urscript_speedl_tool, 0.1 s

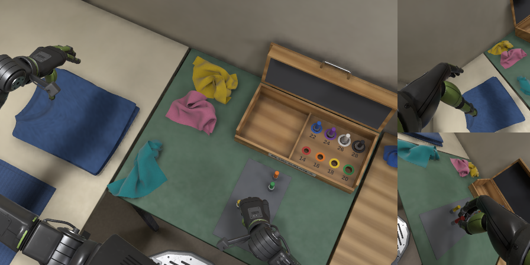R 78 1424 266, 1 100 1, -15 -1 99, 3, tips 15 40 124, 24 60 125, 6 56 124, -10 43 56, -22 42 51. L -402 1146 583, 0 100 0, -45 0 -89, 96, tips 15 12 123, 21 -106 124, 4 -106 125, -13 -107 122, -28 -104 102. Base. Camera 2371, -4 94 35, 100 4 0

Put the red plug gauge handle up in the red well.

speedl(in_tool([-0.034, 0.035, -0.147, 0.00, 0.00, 0.09]), a=5) # right
rq_move(255) # right
set_thumb([0.000, 0.000, 0.000]) # right
set_index([0.000, 0.000, 0.000]) # right
set_middle([0.000, 0.000, 0.000]) # right
set_ring([0.000, 0.000, 0.000]) # right
set_little([0.000, 0.000, 0.000]) # right
speedl(in_tool([0.000, 0.000, 0.000, 0.00, 0.00, 0.00]), a=5) # left
rq_move(0) # left
set_thumb([0.000, 0.000, 0.000]) # left
set_index([0.000, 0.000, 0.000]) # left
set_middle([0.000, 0.000, 0.000]) # left
set_ring([0.000, 0.000, 0.000]) # left
set_little([0.000, 0.000, 0.000]) # left
set_base([0.000, 0.000, 0.00])
